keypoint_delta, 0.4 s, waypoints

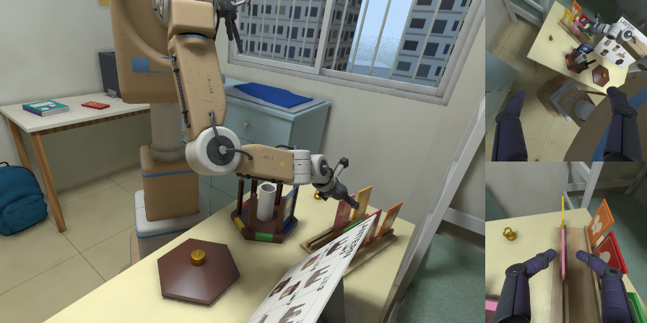R 346 463 691, 66 64 39, 54 -5 -84, 31, tips 0 -24 146, 0 24 146. L -18 76 1057, 30 87 -39, -24 -33 -91, 126, tips 0 75 146, 0 -74 147. Base. Camera 597, 3 45 89, 100 -7 0

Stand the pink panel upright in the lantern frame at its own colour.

R500500500506499491494501509t500506500i500494500 L500500500500500500500500500 B500500500
